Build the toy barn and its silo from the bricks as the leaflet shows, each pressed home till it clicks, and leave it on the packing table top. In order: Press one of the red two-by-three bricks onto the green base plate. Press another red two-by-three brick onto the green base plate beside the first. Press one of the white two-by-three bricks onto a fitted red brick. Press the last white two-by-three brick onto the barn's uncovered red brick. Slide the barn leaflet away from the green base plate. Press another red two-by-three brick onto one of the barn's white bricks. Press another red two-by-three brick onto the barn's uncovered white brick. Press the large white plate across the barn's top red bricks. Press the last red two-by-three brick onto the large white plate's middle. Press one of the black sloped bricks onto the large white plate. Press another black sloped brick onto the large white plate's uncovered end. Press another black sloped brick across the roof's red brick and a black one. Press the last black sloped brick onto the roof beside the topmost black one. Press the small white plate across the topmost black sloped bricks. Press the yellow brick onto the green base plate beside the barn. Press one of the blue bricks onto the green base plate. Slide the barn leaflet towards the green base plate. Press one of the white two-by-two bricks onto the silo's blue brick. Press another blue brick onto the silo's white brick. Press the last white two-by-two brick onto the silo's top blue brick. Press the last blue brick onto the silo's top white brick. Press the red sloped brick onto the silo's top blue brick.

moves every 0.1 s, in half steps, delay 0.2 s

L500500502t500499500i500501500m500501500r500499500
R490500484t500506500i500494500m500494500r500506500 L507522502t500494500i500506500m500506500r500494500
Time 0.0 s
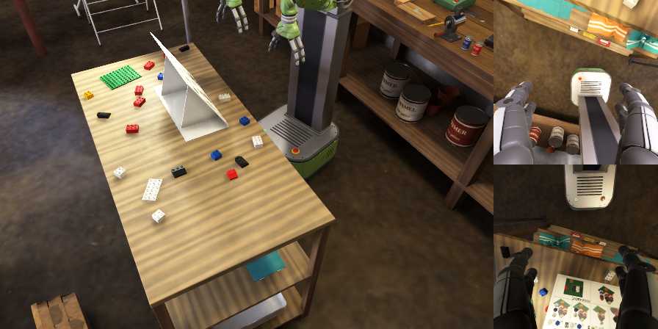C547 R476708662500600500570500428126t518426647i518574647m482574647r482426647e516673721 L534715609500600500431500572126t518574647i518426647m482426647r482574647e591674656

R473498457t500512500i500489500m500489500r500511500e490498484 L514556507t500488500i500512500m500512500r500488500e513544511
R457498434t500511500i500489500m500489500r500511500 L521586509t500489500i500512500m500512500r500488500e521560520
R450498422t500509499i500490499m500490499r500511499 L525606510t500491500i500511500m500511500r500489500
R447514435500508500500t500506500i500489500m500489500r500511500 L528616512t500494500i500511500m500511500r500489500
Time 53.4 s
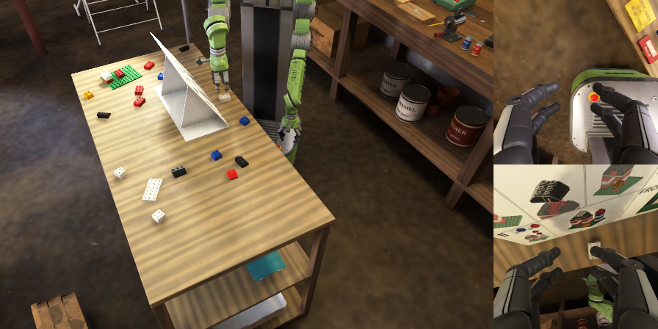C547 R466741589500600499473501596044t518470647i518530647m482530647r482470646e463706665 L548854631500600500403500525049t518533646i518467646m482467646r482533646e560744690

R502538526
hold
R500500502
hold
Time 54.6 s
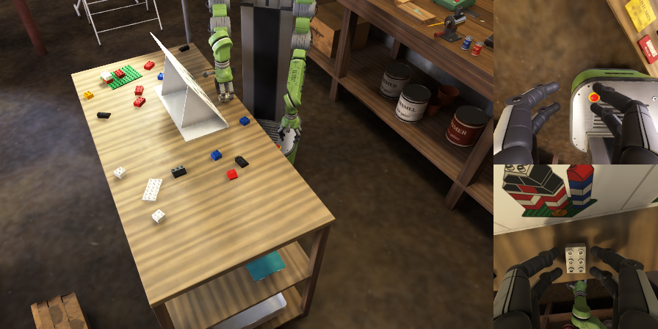C547 R468760598500600500466500594044t518470647i518530647m482530647r482470646e462718672 L548854630500600500403500525049t518533646i518467646m482467646r482533646e560744690

hold
hold
hold
R497498503
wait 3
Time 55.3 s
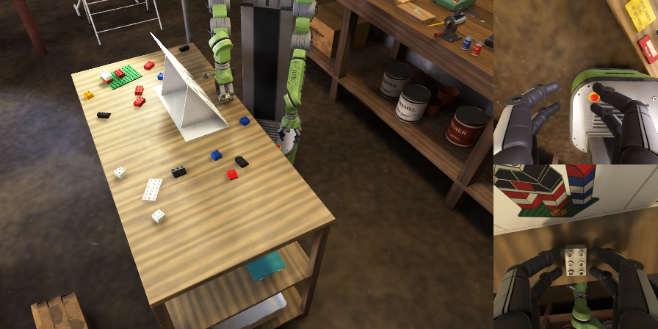C547 R468760598500600500466500594044t518470647i518530647m482530647r482470646e462718672 L548854630500600500403500525049t518533646i518467646m482467646r482533646e560744690

Rt500506500i500494500m500494500r500505501
R500500502500498500500t500511500i500488500m500488500r500510501
Rt500512500i500488500m500488500r500512500
R500500502500500500500t500511500i500489500m500489500r500512500
Rt500507497i500488496m500489496r500511496
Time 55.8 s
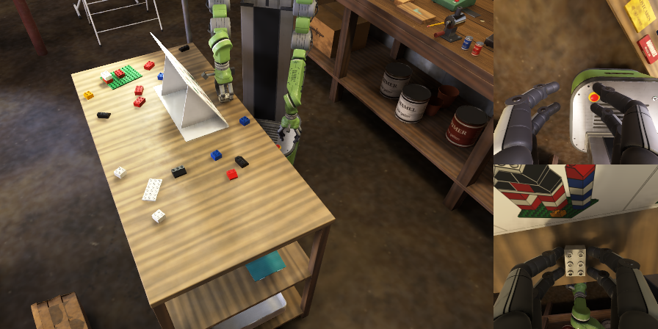C547 R468760598500600500466500594028t518478647i518523647m482522647r482477647e462718672 L548854631500600500403500525049t518533646i518467646m482467646r482533646e560744690

R498494500t500518492i500473487m500474488r500526488
R497466497500502500500t500527485i500460476m500461477r500538478
R497434486500504500500t500528486r500539478
R490416459500510500500
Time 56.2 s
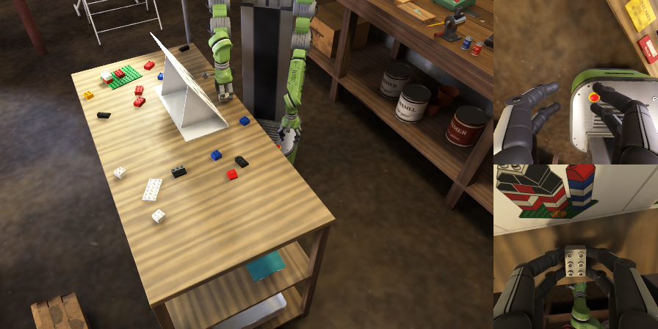C547 R467755597500600500467500594025t518480646i518520646m482520646r482479646e462716671 L548854630500600500403500525049t518533646i518467646m482467646r482533646e560744690

R483408432500516500500t500527486r500538479
R480406420500518500500
R478408419500518500500
R478408419498518500500
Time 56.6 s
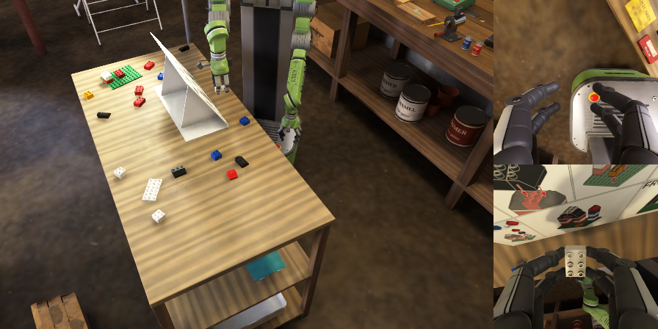C547 R464735582500600501478499598025t518480646i518520646m482520646r482479646e462701657 L548854630500600500403500525049t518533646i518467646m482467646r482533646e560744690

R478406419498518500500
R477406421498518500500
R475406422496518501500
R469404423496518501500
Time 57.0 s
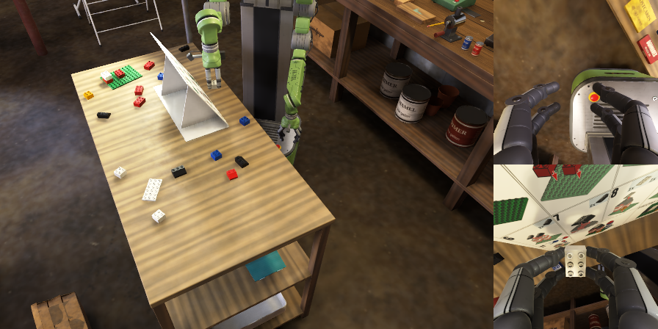C547 R459715564500600501491499600025t518480646i518520646m482520646r482479646e460682638 L548854630500600500403500525049t518533646i518467646m482467646r482533646e560744690

R462404429498518500500
R447406443498516500500
R430414459496516501500
R406432480496514499500
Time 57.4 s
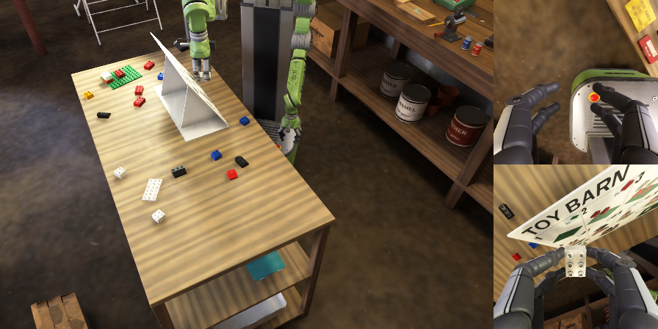C547 R451697551500600502503498600025t518480646i518520646m482520646r482479646e456661623 L548854630500600500403500525049t518533646i518467646m482467646r482533646e560744690

R389456500496510499500
R386492522498510500500
R391524541498512500500
R401546557498512500500
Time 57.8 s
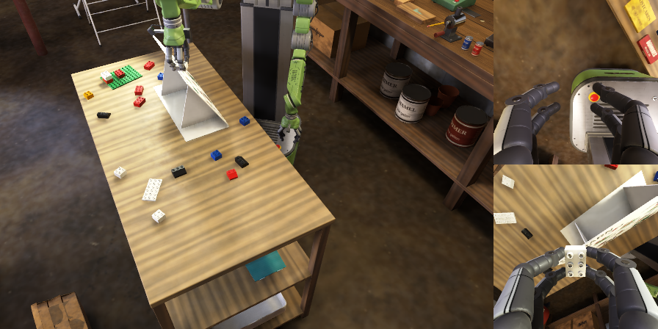C547 R425689551500600500513500599025t518480646i518520646m482520646r482479646e444651621 L547854631500600500403500525049t518533646i518467646m482467646r482533646e560744690

R409554566500512502500
R415558572500512502500
R417558574500512500500
R417560574502512500500
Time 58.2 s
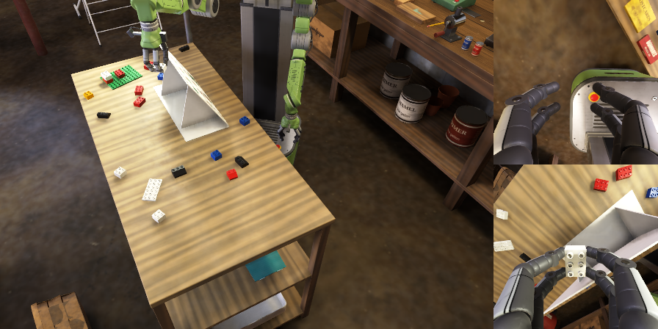C547 R407699563500600499521501598025t518480646i518520646m482520646r482479646e434664631 L547854631500600500403500525049t518533646i518467646m482467646r482533646e560744690

R419560573502514501500
R422560577500514502500
R424560578500514500500
R424558578502514500500
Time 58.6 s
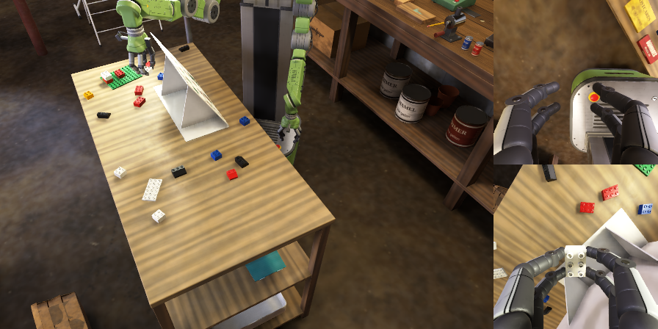C547 R389712580500600499531501595025t518480646i518520646m482520646r482479646e427677642 L547854631500600500403500525049t518533646i518467646m482467646r482533646e560744690

R423556581502514500500
R425554582500516500500
R426552586500518502500
R429548589500520502500
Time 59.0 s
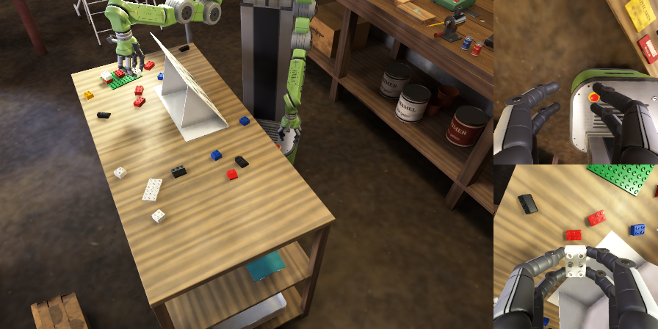C547 R370727599501600499543501590025t518480646i518520646m482520646r482479646e421687652 L547854631500600500403500525049t518533646i518467646m482467646r482533646e560744690

R432546591500520500500e478524545
R433542595502522500500e478514546 Le500504502
R436538598500526502500e478520545 Le501504504
R438536600500526502500
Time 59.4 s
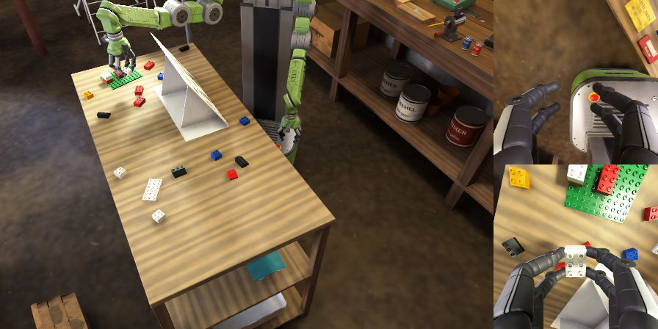C547 R355737620501600499558500582025t518480646i518520646m482520646r482479646e415694663 L547854631500600500403500525049t518533646i518467646m482467646r482533646e560744690

R438532600500526502500
R445534594500524500500
R455534579500522500500
R475536547
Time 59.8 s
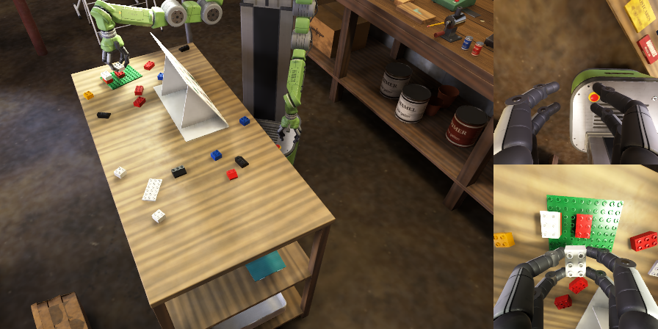C547 R343744638501600499571500571025t518480646i518520646m482520646r482479646e410699672 L547854631500600500403500525049t518533646i518467646m482467646r482533646e560745690

R492536518502504501500
R501522504
hold
hold
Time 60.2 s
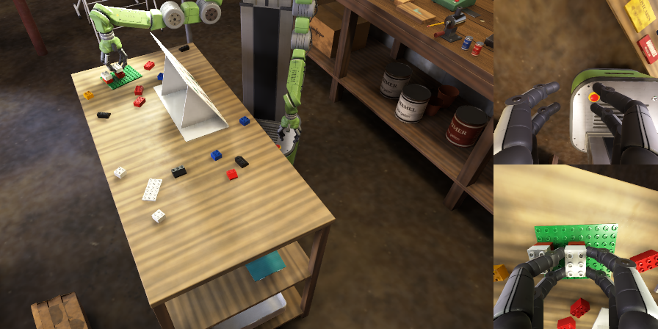C547 R339752645500600500575500566025t518480646i518520646m482520646r482479646e408703675 L547854631500600500403500525049t518533646i518467646m482467646r482533646e560745690

hold
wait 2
R504496499
hold
hold
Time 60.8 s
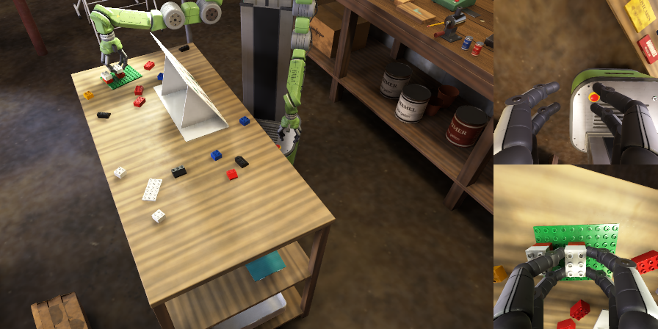C547 R339752645500600500575500566025t518480646i518520646m482520646r482479646e409703675 L547854631500600500403500525049t518533646i518467646m482467646r482533646e560745690

hold
R505500503498498500500
R507502502498496500500
R505502503
hold
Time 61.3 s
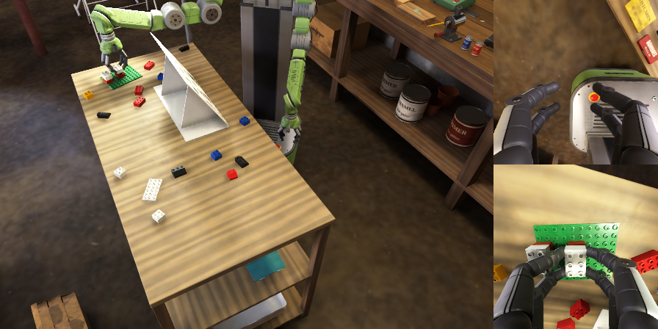C547 R340752645500600499574501567025t518480646i518520646m482520646r482479646e409704675 L547854631500600500403500525049t518533646i518467646m482467646r482533646e560745690

R502502501
R502504501
R502508501
R502510501
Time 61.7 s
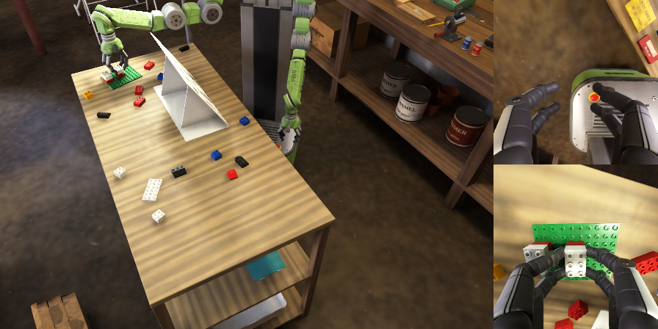C547 R340753645500600499574501568025t518480646i518520646m482520646r482479646e409704675 L547854631500600500403500525049t518533646i518467646m482467646r482533646e560745690

R502518501
R502528501
R502538501
R502544501
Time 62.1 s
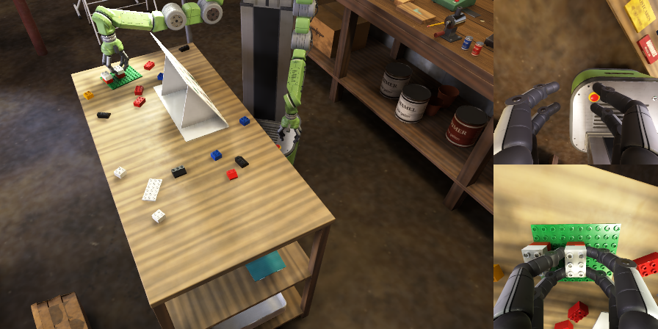C547 R340753645499600499574502568024t518480645i518521646m482520646r482479646e409705675 L548854631500600500403500525049t518533646i518467646m482467646r482533646e560744690

R502542501
hold
R502532501
R502522501
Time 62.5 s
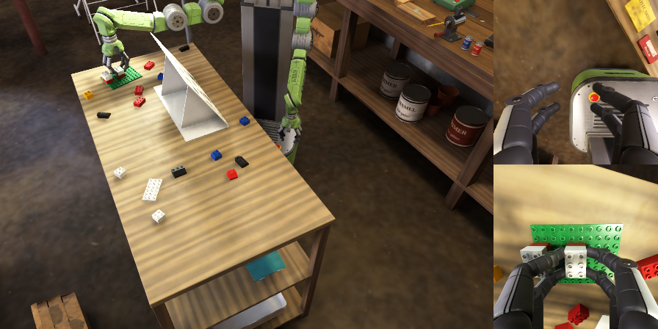C547 R340754645498600498574503568024t518480645i518521645m482520645r482480645e409706675 L548854631499600500403499525049t518533646i518467646m482467646r482533646e560745690

R502512501
R502504501
R502502501
hold
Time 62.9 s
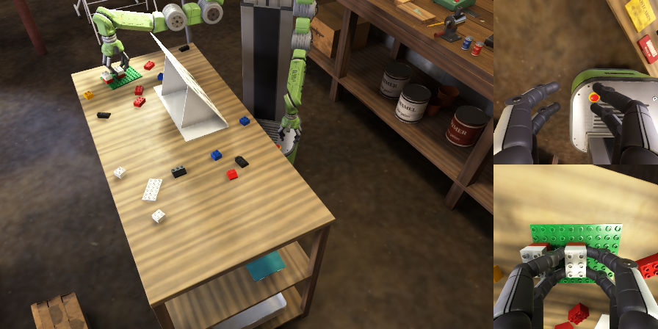C547 R340754645499600499574501568024t518480645i518521645m482520645r482479646e410706675 L547854631500600500403500525049t518533646i518467646m482467646r482533646e560745690

hold
R502500501t500514495i500479492m500479492r500521492
R502498501502498500500t500501500i500499500m500499500r500501500
Rt500499500i500501500m500501500r500499500
R502498501500500500500t500499500i500501500m500501500r500499500
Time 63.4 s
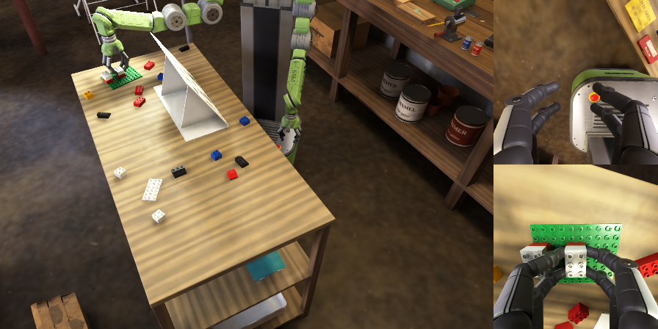C547 R340754645500600500573501568027t518479646i518522646m482521646r482478646e410705675 L547854631500600500403500525049t518533646i518467646m482467646r482533646e560745690

Rt500498500i500501500m500501500r500499500
R503494503500502500500t500498500i500501500m500502500r500498500
R504466509502508500500t500494500i500506500m500506500r500494500
R507438519504518501500t500494500m500506500r500494500
R510432543511540503500t500495501i500505501m500505501
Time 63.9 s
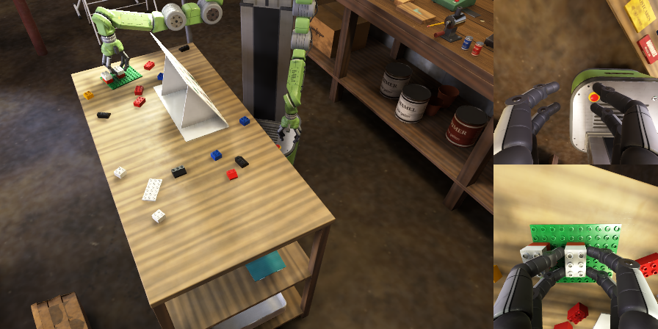C547 R340753645500600500574500567032t518476646i518524646m482524646r482476646e410704675 L547854631500600500403500525049t518533646i518467646m482467646r482533646e560745690

R516442566517562504500
R519446576520572505500e516458517 Le502500500
R516448574520572507500e516456517
R516456564518562508500 Le500502502
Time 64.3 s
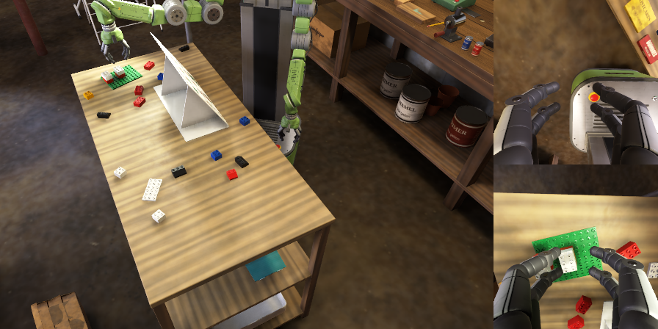C547 R342739656498600509593498537044t518470647i518530647m482529647r482470646e413696678 L547854631500600500403500525049t518533646i518467646m482467646r482533646e560745690

R512468551516548508500
R507482529510526506500
R503490512504508501500
hold
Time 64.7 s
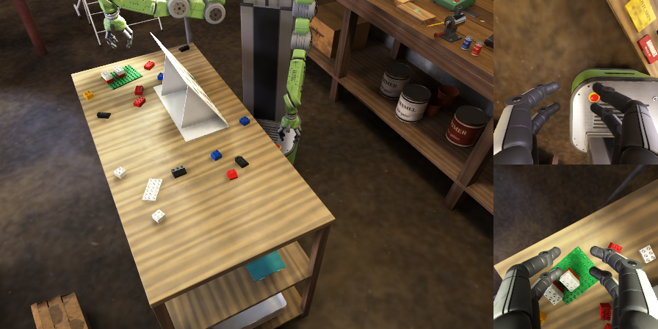C547 R344731669498598522600503496044t518470647i518530647m482530647r482470646e415692680 L547854631500600500403500525049t518533646i518467646m482467646r482533646e560745691

hold
hold
B502502500
B505505500
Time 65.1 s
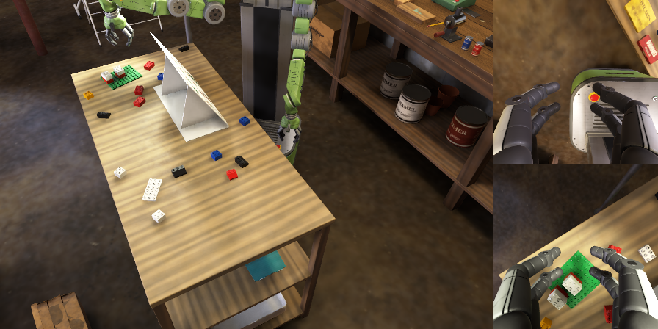C547 R344731669499597523600502496044t518470647i518530647m482530647r482470646e415691680 L547854631500600500403500525049t518533646i518467646m482467646r482533646e560745691

B509508500
B514512500
B518516500
B521519500
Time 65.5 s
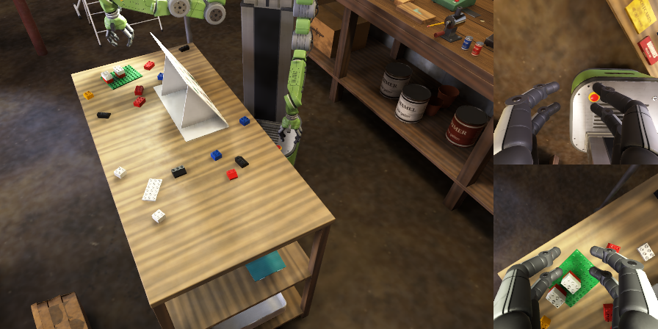C547 R347731665499597522600502496044t518470647i518530647m482530647r482470646e417691676 L550854626500600500403500525049t518533646i518467646m482467646r482533646e562745686

B524522500
B528526500
B532529499
B535531499
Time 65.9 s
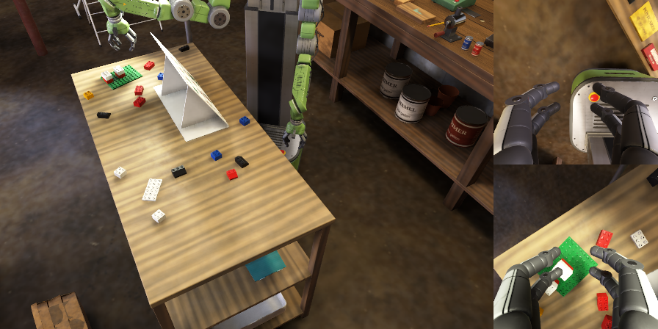C547 R353731652499597522600502496044t518470647i518530647m482530647r482470646e424691663 L556854614500600500403500525049t518533646i518467646m482467646r482533646e569745673

B537533500
R501500498 B540536500
B543539500
B545541500
